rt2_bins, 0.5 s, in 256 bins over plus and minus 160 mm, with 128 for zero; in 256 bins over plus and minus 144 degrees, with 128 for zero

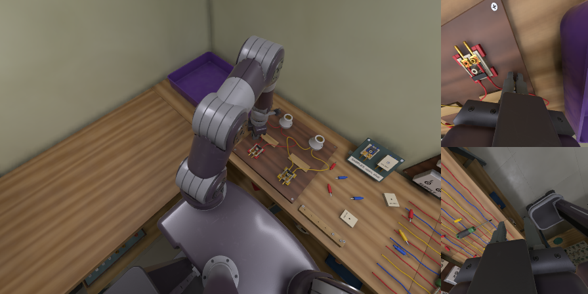R 187 -530 172, 0 0 -100, -90 43 0, 40. L 426 259 13, 4 -2 -100, 54 84 0, 8. Base. Camera -13 45 742, 34 34 -88, 71 -70 0

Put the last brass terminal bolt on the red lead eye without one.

0 128 128 128 128 128 128 147 128 127 143 128 128 128 239 128 128 128
